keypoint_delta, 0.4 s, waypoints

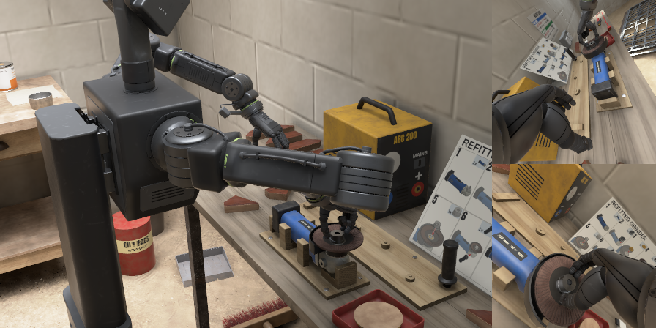R 167 729 1225, 0 100 -1, 87 1 49, 36, tips 12 15 104, 20 64 105, 5 64 105, -9 34 56, -18 33 50. L 25 676 1550, 0 100 0, -84 0 55, 62, tips 13 -2 104, 17 -76 105, 3 -77 105, -10 -77 102, -23 -76 91. Base. Camera 856, -2 41 91, 100 5 0

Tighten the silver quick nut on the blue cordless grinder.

R500490497527500469473500527t500500500i500500501m500500500r500500500l500500500 L500500499495500502503501498t500500500i500500500r500500500l500498499 B500500500
